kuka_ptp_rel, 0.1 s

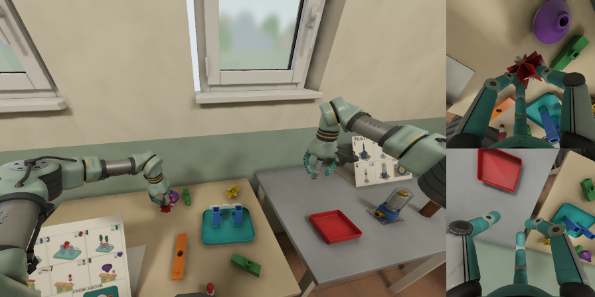R joints 101 27 -91 60 -129 123 71, 628 -239 317, 0 -5 -100, -17 98 -5, 38, tips 0 -47 146, 15 9 147, -15 8 147. L joints 93 55 -112 88 -113 79 16, 535 387 118, 7 1 -100, 99 8 7, 19, tips 0 37 147, 6 -4 147, -7 -4 146. Torso joints 406. Base. Head 12 30. Camera 118 16 686, 85 17 -50, 20 -98 0

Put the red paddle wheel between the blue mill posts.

R: PTP_REL {A1 0.01, A2 0.03, A3 0.01, A4 0.07, A5 0.00, A6 0.01, A7 0.04}
R: GRIP(38.3)
L: PTP_REL {A1 0.02, A2 0.03, A3 -0.01, A4 0.05, A5 -0.02, A6 0.00, A7 0.03}
L: GRIP(4.5)
SET_base({forward 6.8, left -20.3, turn_left -0.53})
